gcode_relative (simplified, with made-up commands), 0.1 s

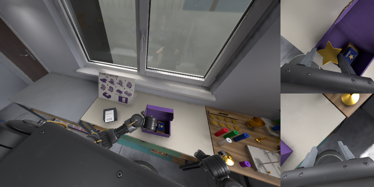R 345 -301 147, 32 -17 -93, -47 -88 0, 64. L 436 90 127, 32 13 -94, 57 -82 7, 66. Base. Camera 123 29 862, 62 24 -74, 36 -93 0

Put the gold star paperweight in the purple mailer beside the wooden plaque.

T2 G91 G1 X9.0 Y-7.1 Z-6.0 A1.5 B0.1 C-0.4 S59.7
